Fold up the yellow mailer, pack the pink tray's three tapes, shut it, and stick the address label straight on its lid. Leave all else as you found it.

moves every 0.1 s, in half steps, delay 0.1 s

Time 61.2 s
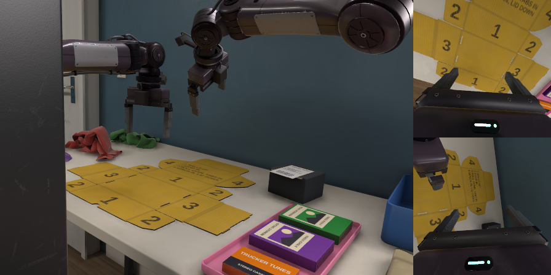C511 R502518467502578563548444567110e564468373 L462542470500600500593500463110e423493389

R489568461475462499500e530432543
R514568451469470500500e526432539
R539564443464480500500e523432533
R559554439462488499500e521434528
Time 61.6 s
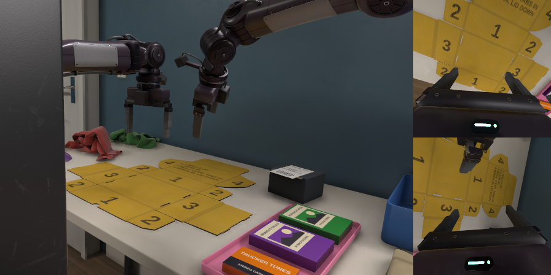C511 R503531459491588547531458585110e569457380 L462542470500600500593500463110e423493389

R575542440462496496500e516436523
R583530443463502494500e512440521
R585518447467506492500e512446514
R581510451471508492500e508454512
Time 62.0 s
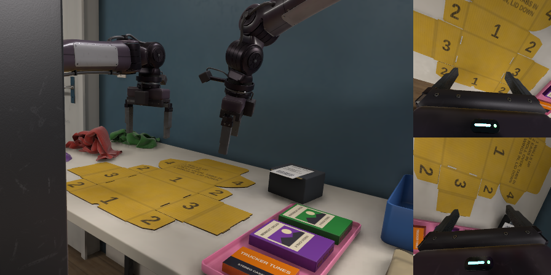C511 R522540445494598518529484594110e574440385 L462542470500600500593500463110e423493389

R573502457474510493500e504464509
R559498466479510495500e502472508
R546496475485508496500e503472505
R530496480489506496500e497484508
